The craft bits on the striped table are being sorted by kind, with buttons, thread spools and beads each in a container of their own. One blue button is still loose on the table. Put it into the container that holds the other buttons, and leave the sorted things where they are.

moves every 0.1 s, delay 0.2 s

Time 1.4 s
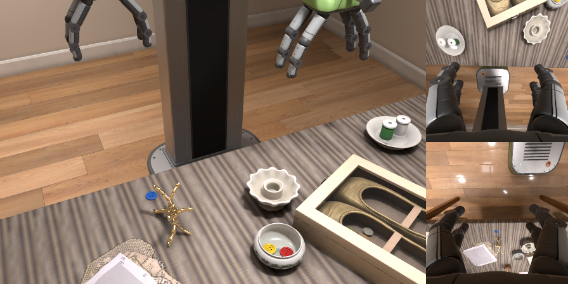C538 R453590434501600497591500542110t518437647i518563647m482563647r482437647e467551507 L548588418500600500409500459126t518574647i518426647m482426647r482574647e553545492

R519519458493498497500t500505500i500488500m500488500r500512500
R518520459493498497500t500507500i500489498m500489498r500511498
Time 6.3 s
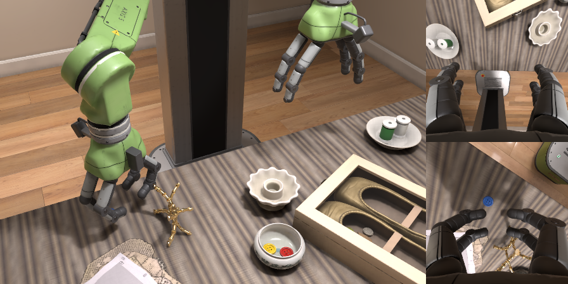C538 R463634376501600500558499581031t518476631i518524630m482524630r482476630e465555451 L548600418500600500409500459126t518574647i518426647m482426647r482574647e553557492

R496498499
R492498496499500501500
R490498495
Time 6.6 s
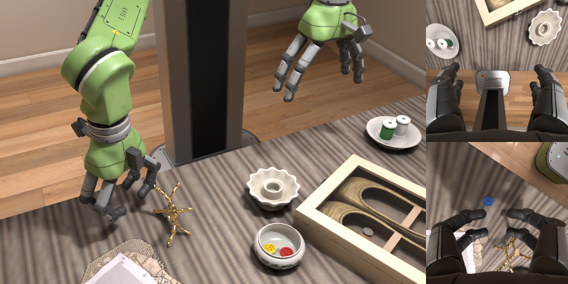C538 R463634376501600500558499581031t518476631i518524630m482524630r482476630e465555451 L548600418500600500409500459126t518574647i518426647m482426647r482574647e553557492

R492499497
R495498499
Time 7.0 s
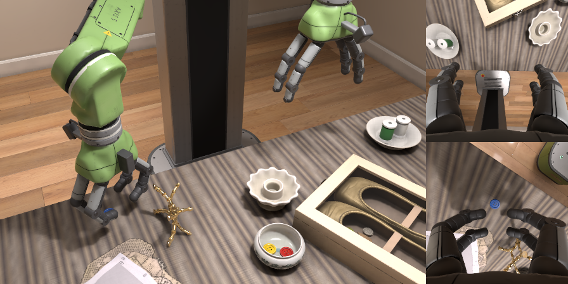C538 R459634374500600500558500581031t518476631i518524630m482524630r482476630e464554450 L548600418500600500409500459126t518574647i518426647m482426647r482574647e553557492

hold
hold
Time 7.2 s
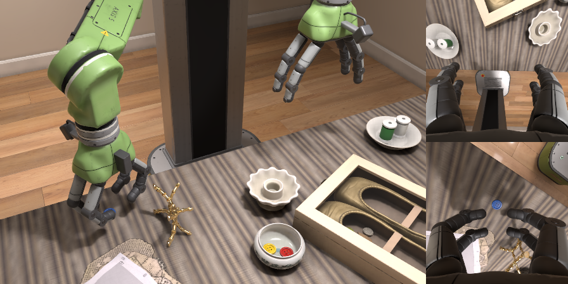C538 R459633373500600500558500581031t518476631i518524630m482524630r482476630e463554449 L548600418500600500409500459126t518574647i518426647m482426647r482574647e553557492

hold
R500508501
R500517501501500500500
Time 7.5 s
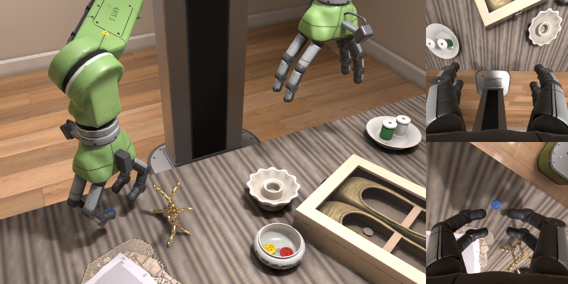C538 R459633373500600499558500581031t518476631i518524630m482524630r482476630e463554449 L548600418500600500409500459126t518574647i518426647m482426647r482574647e553557492

R501519502
R501515501
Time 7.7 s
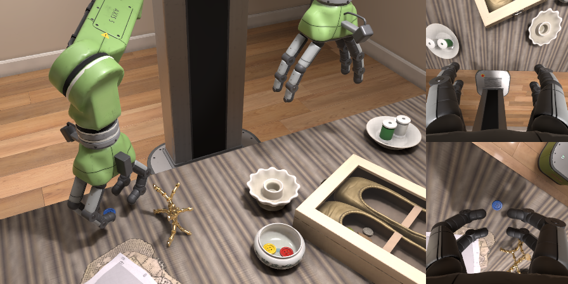C538 R459636373500600500558500581031t518476631i518524630m482524630r482476630e463553449 L548600418500600500409500459126t518574647i518426647m482426647r482574647e553557492

R501511502
R500507502
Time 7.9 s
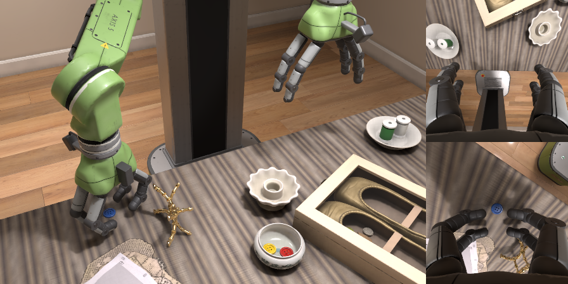C538 R459640373500600501558499581032t518476631i518524630m482524630r482476630e463552446 L548600418500600500409500459126t518574647i518426647m482426647r482574647e553557492

hold
hold
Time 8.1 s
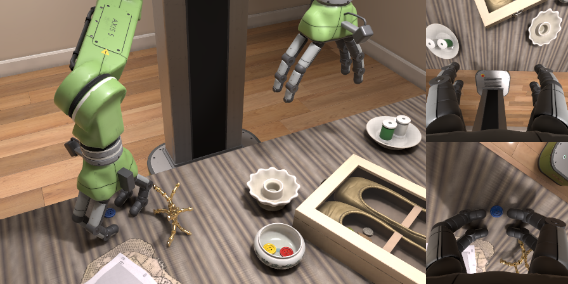C538 R459642373500600501558499581031t518476631i518524630m482524630r482477630e463551445 L548600418500600500409500459126t518574647i518426647m482426647r482574647e553557492

hold
Rt500504500i500498500m500498500r500502500
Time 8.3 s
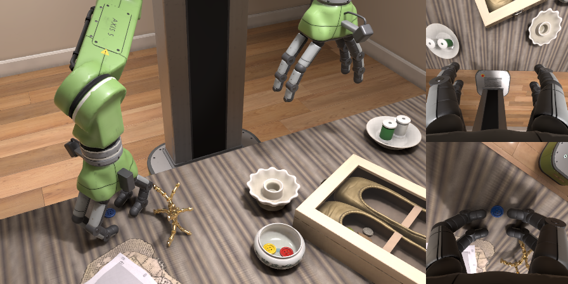C538 R459642373500600500558500581031t518476630i518524630m482524630r482477630e463551445 L548600418500600500409500459126t518574647i518426647m482426647r482574647e553557492

Rt500507500i500492500m500492500r500508500
Rt500510500i500489500m500489500r500511500
Rt500501500i500499500m500499500r500501500
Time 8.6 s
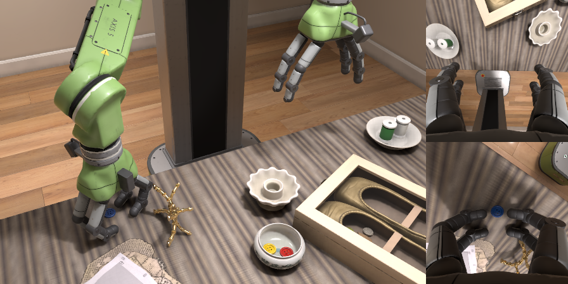C538 R459642373500600500558500581028t518478630i518523630m482523630r482477630e463551445 L548600418500600500409500459126t518574647i518426647m482426647r482574647e553557492

Rt500501499i500497498m500498498r500502498
Rm500499498r500501498
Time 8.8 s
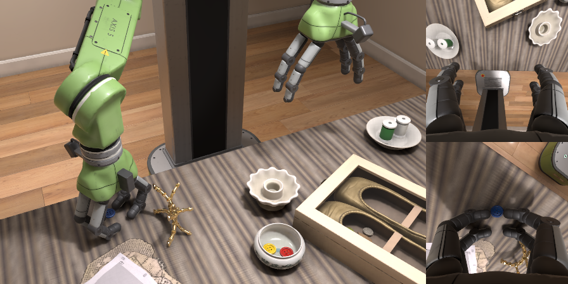C538 R459642373500600500558500581017t518484630i518517630m482516630r482484630e463551445 L548600418500600500409500459126t518574647i518426647m482426647r482574647e553557492

Rt500502499m500497499r500503499
Rt500503500i500497500
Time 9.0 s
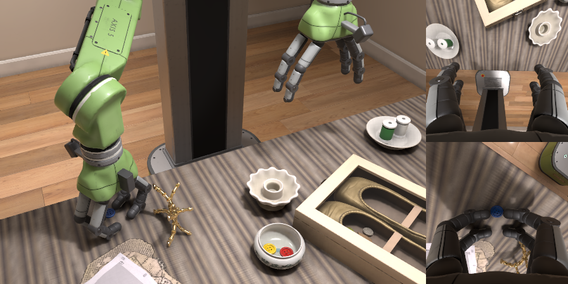C538 R459642373500600500558500581018t518483629i518517629m482517629r482484629e463551445 L548600418500600500409500459126t518574647i518426647m482426647r482574647e553557492

Ri500496499m500498500r500502500
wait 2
R501497503t500503499m500499500r500501500
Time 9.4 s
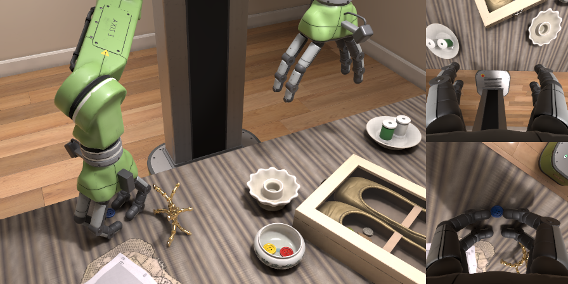C538 R459642373500600500558500581017t518484630i518517629m482514628r482486628e463551445 L548600418500600500409500459126t518574647i518426647m482426647r482574647e553557492

R501492503
R501486502t500504499i500495499m500498500r500502500
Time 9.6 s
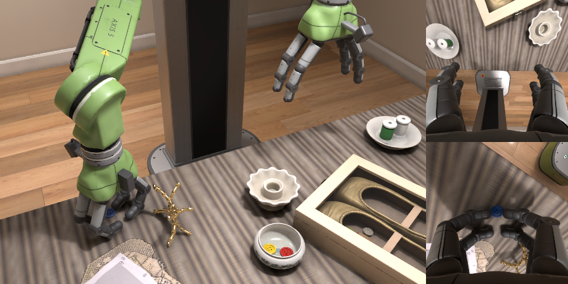C538 R459642373500600500558500581017t518484630i518517629m482514628r482487628e463551445 L548600418500600500409500459126t518574647i518426647m482426647r482574647e553557492

R500479501i500494498m500497499r500503499
R500471502499503500500t500505498i500492497m500497499r500503499
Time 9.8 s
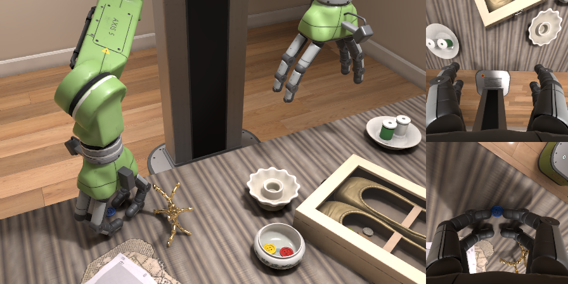C538 R459641373500600501558500581016t518484630i518516629m482513628r482487628e463551446 L548600418500600500409500459126t518574647i518426647m482426647r482574647e553557492

R501464501499507499500t500506497i500491496m500496498r500504498
R508459499498511497500t500507497i500490496
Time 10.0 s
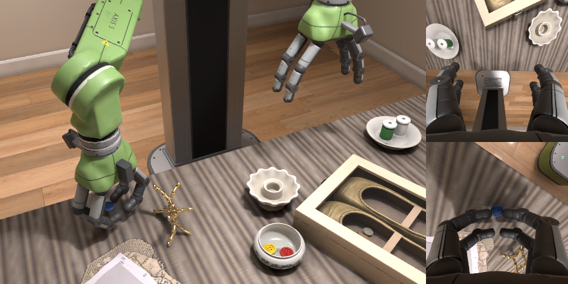C538 R459636373500600500559500581016t518485630i518516630m482511628r482489628e463553447 L548600418500600500409500459126t518574647i518426647m482426647r482574647e553557492

R517458495497514496500
R528464491496515496500
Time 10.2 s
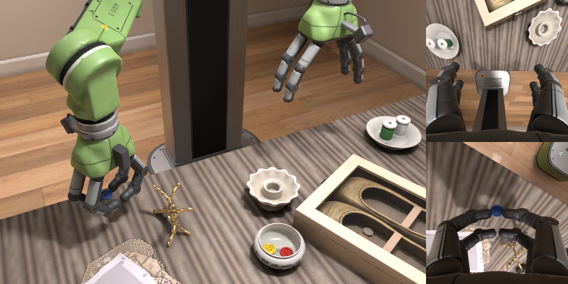C538 R459629373501600499563500577015t518485631i518516630m482509627r482491627e463554450 L548600418500600500409500459126t518574647i518426647m482426647r482574647e553557492

R538472488495515495500
R544482487495515495500
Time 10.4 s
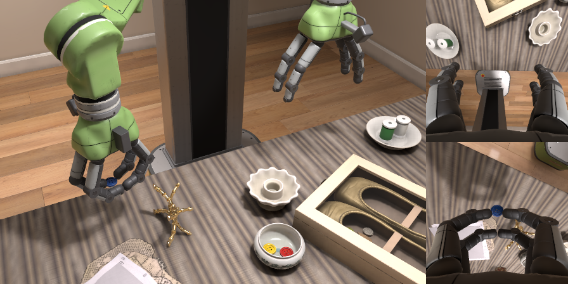C538 R463620371504600496571501570015t518485631i518516631m482508626r482492626e464554452 L548600418500600500409500459126t518574647i518426647m482426647r482574647e553557492

R546487485494514495500
R547492485493513495500
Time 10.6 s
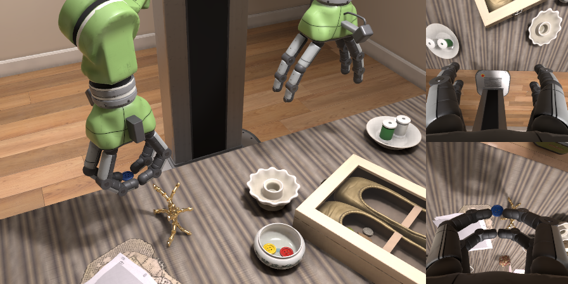C538 R472616369506599492578500562015t518485631i518517631m482508626r482492626e466554452 L548600418500600500409500459126t518574647i518426647m482426647r482574647e553557492

R547496485492513495500
R547499486491513495500
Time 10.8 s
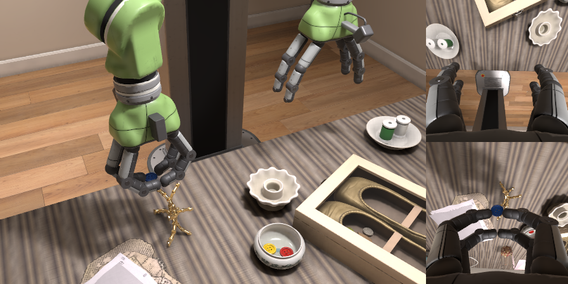C538 R481614365508599487584500554015t518485631i518517631m482508626r482492626e470553451 L548600418500600500409500459126t518574647i518426647m482426647r482574647e553557492

R547502486490513495500
R548505486490513495500
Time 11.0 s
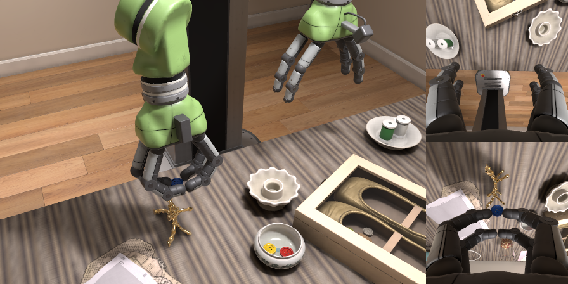C538 R491613361510598481589500546015t518485631i518517631m482508626r482492626e473553451 L548600418500600500409500459126t518574647i518426647m482426647r482574647e553557492

R547509485490513496500
R545513486489512497500
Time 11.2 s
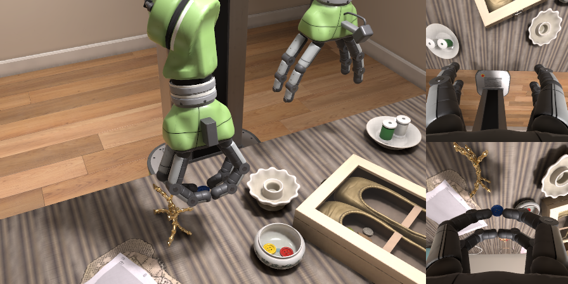C538 R501614358511596473593500538015t518485631i518517631m482508626r482492626e477554451 L548600418500600500409500459126t518574647i518426647m482426647r482574647e553557492

R544516487488512497500
R537519490488512497500
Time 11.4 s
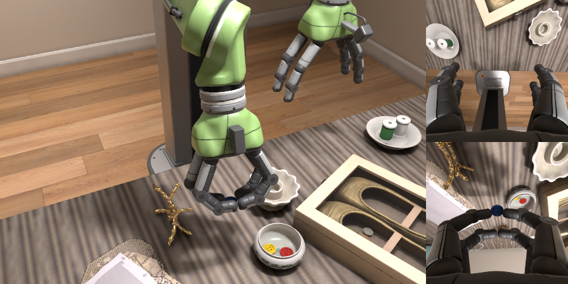C538 R510616354510594466596500529015t518485631i518517631m482508626r482492626e481553450 L548600418500600500409500459126t518574647i518426647m482426647r482574647e553557492

R529519492488512498500
R519517496490510499500
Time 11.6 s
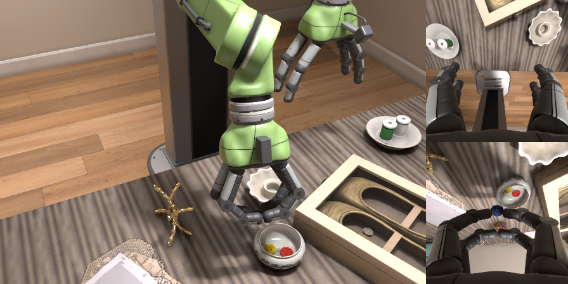C538 R519620351509590458598500521015t518485631i518517631m482508626r482492626e486552450 L548600418500600500409500459126t518574647i518426647m482426647r482574647e553557492

R512512498492507499500
R505507500
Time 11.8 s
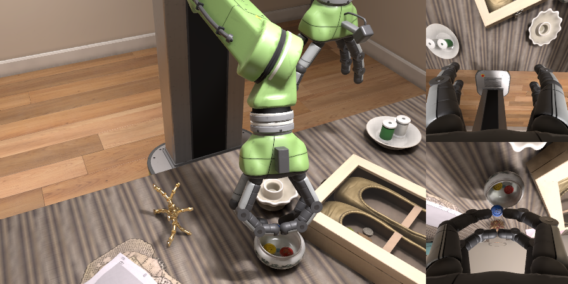C538 R524624349506587451599500512015t518485631i518517631m482508626r482492626e490551450 L548600418500600500409500459126t518574647i518426647m482426647r482574647e553557492

R501502501498501500500
hold
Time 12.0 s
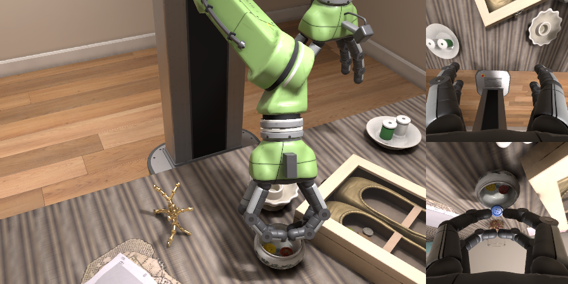C538 R526626349504585447600500508015t518485631i518517631m482508626r482492626e492550449 L548600418500600500409500459126t518574647i518426647m482426647r482574647e553557492

hold
hold
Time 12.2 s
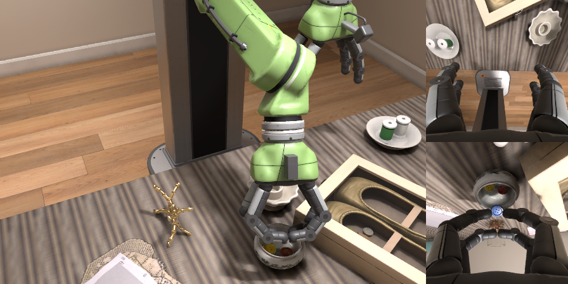C538 R526626348504584446600500507015t518485631i518517631m482508626r482492626e492550449 L548600418500600500409500459126t518574647i518426647m482426647r482574647e553557492

hold
R499498502
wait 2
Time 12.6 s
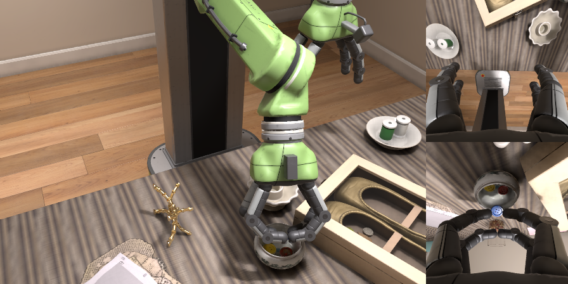C538 R526626349504584446600500508015t518485631i518517631m482508626r482492626e492550449 L548600418500600500409500459126t518574647i518426647m482426647r482574647e553557492

R500498502
R500498502
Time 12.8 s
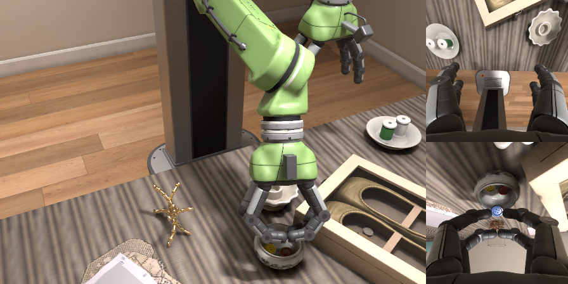C538 R526626349504584446600500508015t518485631i518517631m482508626r482492626e492550450 L548600418500600500409500459126t518574647i518426647m482426647r482574647e553557492

hold
R500501502
R499506503499500499500
R499508503
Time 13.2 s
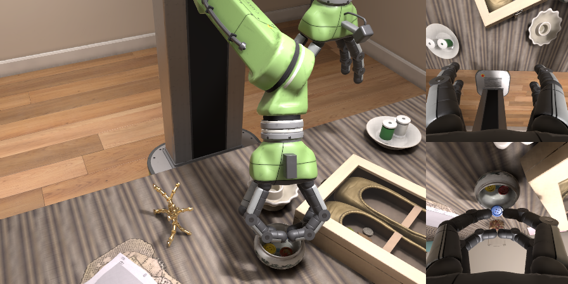C538 R526626349504584446600500508015t518485631i518517631m482508626r482492626e492550450 L548600418500600500409500459126t518574647i518426647m482426647r482574647e553557492

R499507503
R499504502t500503498i500495497
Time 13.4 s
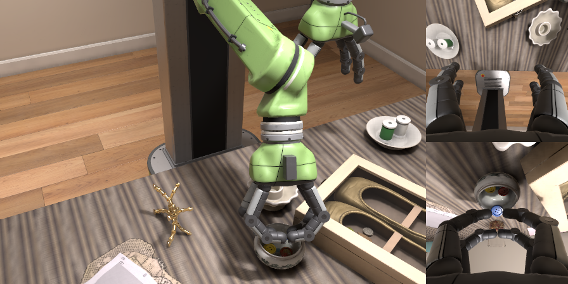C538 R526627349504584446600500507015t518485631i518517631m482508626r482492626e492551450 L548600418500600500409500459126t518574647i518426647m482426647r482574647e553557492

Rt500501500i500499500
Rt500499500i500501500m500501500r500499500
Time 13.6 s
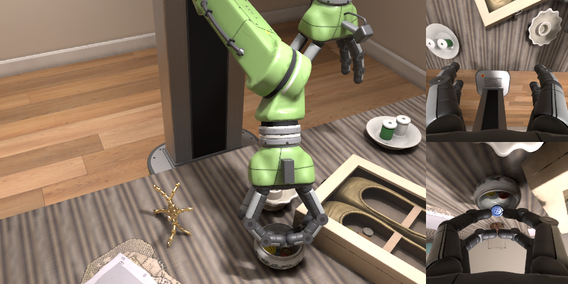C538 R526629349505584445600499507015t518485631i518517631m482508626r482492626e492550450 L548600418500600500409500459126t518574647i518426647m482426647r482574647e553557492

Rt500498500i500502500m500502500r500498500
R500498502t500497500i500503500m500503500r500497500
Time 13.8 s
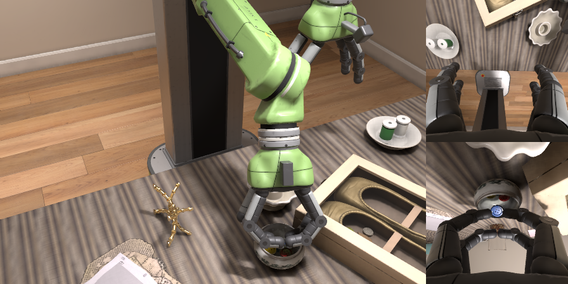C538 R526630349505584445600499507015t518485631i518516631m482508626r482492626e492550449 L548600418500600500409500459126t518574647i518426647m482426647r482574647e553557492

Rt500496500i500504500m500507502r500492502
Ri500501500m500508503r500492503
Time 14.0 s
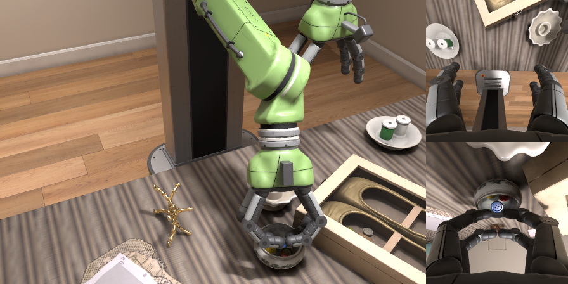C538 R526630349505584445600499508017t518484631i518517631m482509626r482491626e492550450 L548600418500600500409500459126t518574647i518426647m482426647r482574647e553557492

Rm500507503r500493503
Rm500504502r500496502
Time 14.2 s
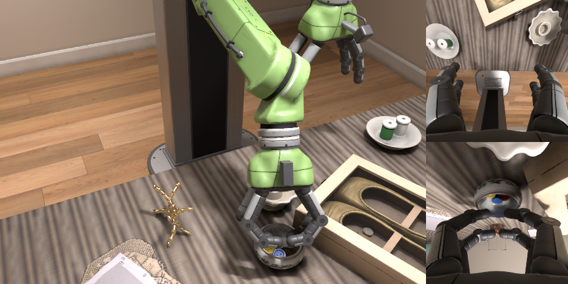C538 R526630349505584445600499508021t518482631i518519631m482511627r482489627e492550450 L548600418500600500409500459126t518574647i518426647m482426647r482574647e553557492

hold
R500494502m500501501r500499501
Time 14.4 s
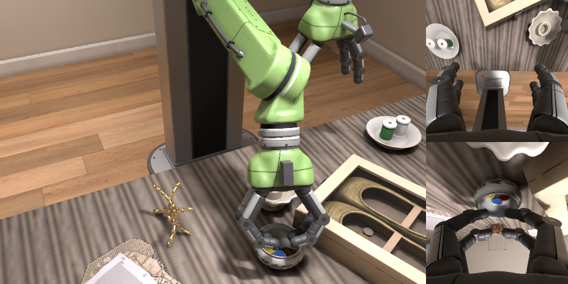C538 R526630349505584445600500508023t518481631i518520631m482516629r482484629e492550450 L548600418500600500409500459126t518574647i518426647m482426647r482574647e553557492

R500487502t500501500m500501501r500499501
R500476504t500496500i500505500m500506501r500494501
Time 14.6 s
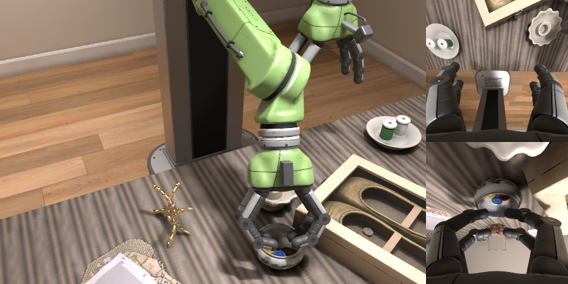C538 R526630349505584445600500508023t518480631i518519631m482518630r482482630e492550450 L548600418500600500409500459126t518574647i518426647m482426647r482574647e553557492

R499465507t500490500i500510499m500511500r500489500
R499459513t500496500i500504500m500505500r500495500
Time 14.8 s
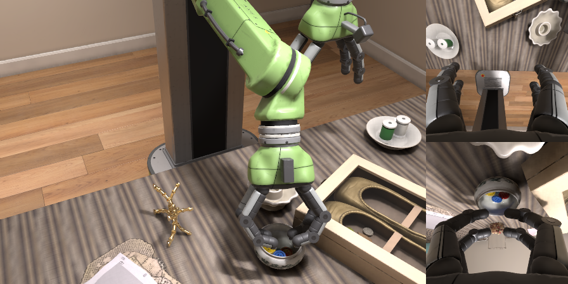C538 R526628349505584445600499508023t518480631i518519631m482518630r482482630e492551451 L548600418500600500409500459126t518574647i518426647m482426647r482574647e553557492

R498457519t500493501i500507500m500507500r500493500
R498461523t500492503i500510505m500510505r500491505
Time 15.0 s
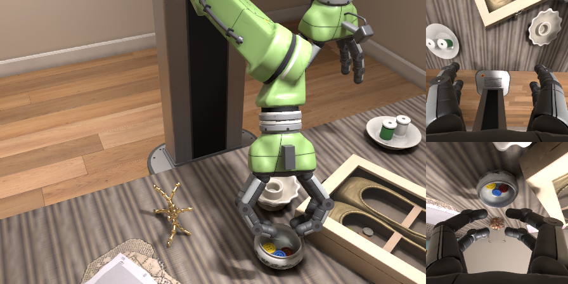C538 R526622350505584445600499508031t518476631i518523631m482523631r482477631e490554454 L548600418500600500409500459126t518574647i518426647m482426647r482574647e553557492

R499468523t500489508i500511510m500511510r500489510
R500479518t500483514i500512513m500512513r500488513
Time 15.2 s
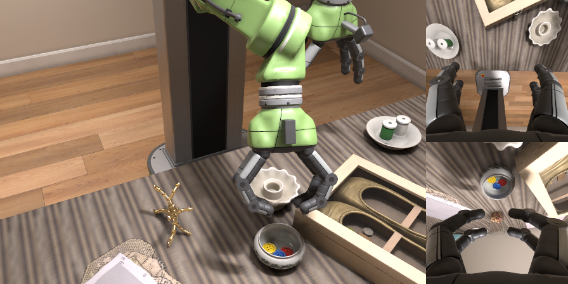C538 R525613354505584445600499508036t518474631i518526631m482526631r482474631e489557458 L548600418500600500409500459126t518574647i518426647m482426647r482574647e553557492

R500490510t500483511i500514510m500514510r500485510
Rt500483506i500519506m500520506r500480506
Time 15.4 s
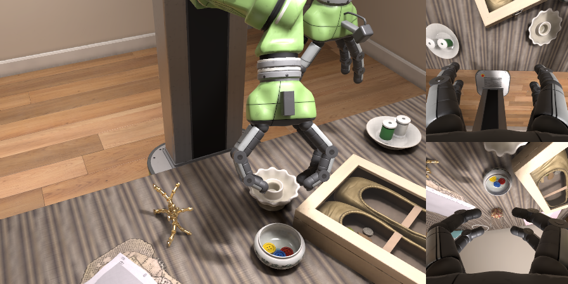C538 R525606358505583445600499508052t518466635i518534636m482534636r482466636e487559462 L548600418500600500409500459126t518574647i518426647m482426647r482574647e553557492

Rt500484502i500521503m500521503r500479503
Rt500482500i500521501m500521501r500480501
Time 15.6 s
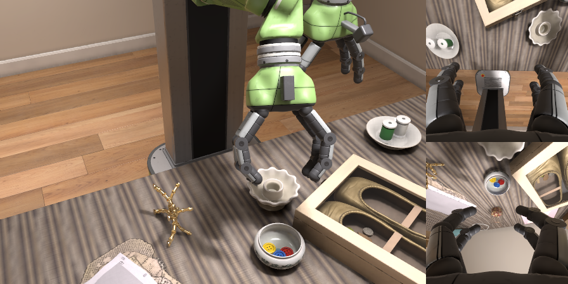C538 R525604361505584445600499508072t518454645i518542644m482542644r482458644e487560464 L548600418500600500409500459126t518574647i518426647m482426647r482574647e553557492

Rt500485500i500519500m500518500r500482500
hold
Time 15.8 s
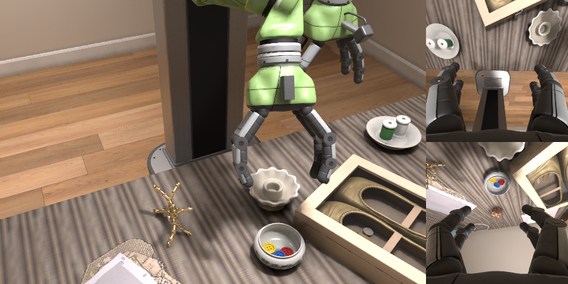C538 R525604361505584445600500508095t518444647i518555647m482556647r482444647e487560464 L548600418500600500409500459126t518574647i518426647m482426647r482574647e553557492

Rt500494500
Rt500495499
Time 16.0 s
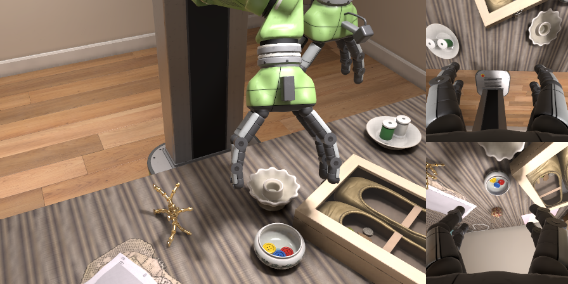C538 R525604361505584445600500508120t518433647i518569647m482569647r482432647e487560464 L548600418500600500409500459126t518574647i518426647m482426647r482574647e553557492

Rt500497500
hold
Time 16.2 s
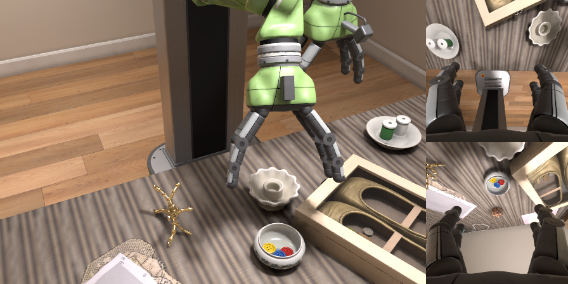C538 R525604361505584445600500508126t518429647i518574647m482574646r482426646e487560464 L548600418500600500409500459126t518574647i518426647m482426647r482574647e553557492

Rt500501500
hold
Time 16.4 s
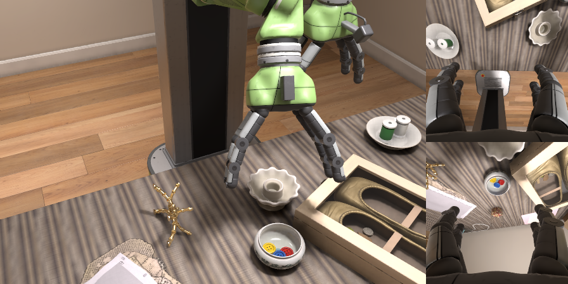C538 R525604361505584445600500508126t518425646i518575647m482574647r482426646e487560464 L548600418500600500409500459126t518574647i518426647m482426647r482574647e553557492

hold
hold
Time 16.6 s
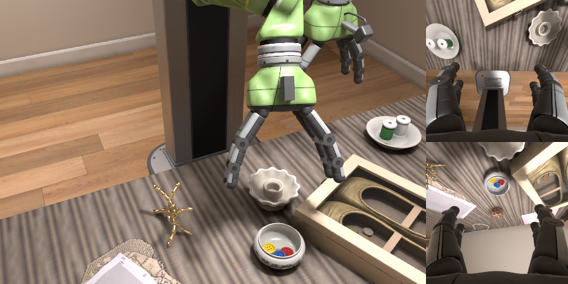C538 R525604361505584445600500508126t518426647i518575647m482574647r482426646e487560464 L548600418500600500409500459126t518574647i518426647m482426647r482574647e553557492

hold
hold
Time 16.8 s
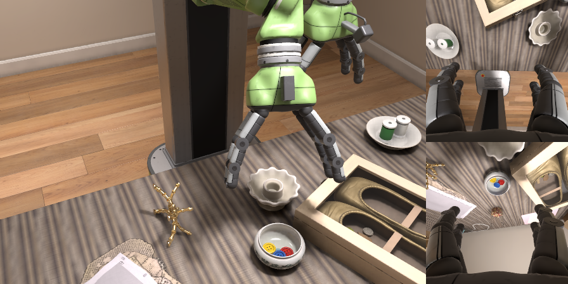C538 R525604361505584445600500508126t518426646i518575647m482574647r482426646e487560464 L548600418500600500409500459126t518574647i518426647m482426647r482574647e553557492

hold
hold
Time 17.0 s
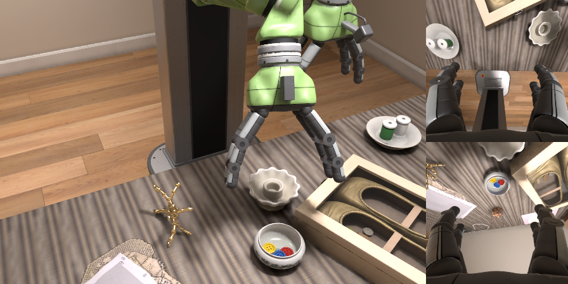C538 R525604361505584445600500508126t518426646i518575647m482574647r482426646e487560464 L548600418500600500409500459126t518574647i518426647m482426647r482574647e553557492

done
